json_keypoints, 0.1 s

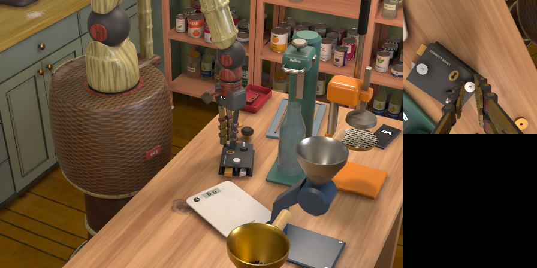R 389 145 56, 1 0 -100, -98 21 -1, 18. Camera 1482 -1096 1116, -59 61 -53, 72 70 -1
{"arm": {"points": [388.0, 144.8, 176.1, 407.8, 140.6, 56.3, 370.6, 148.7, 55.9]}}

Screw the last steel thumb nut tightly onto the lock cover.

{"arm": {"points": [387.2, 145.2, 174.5, 400.5, 133.7, 54.7, 376.5, 155.3, 54.3]}}
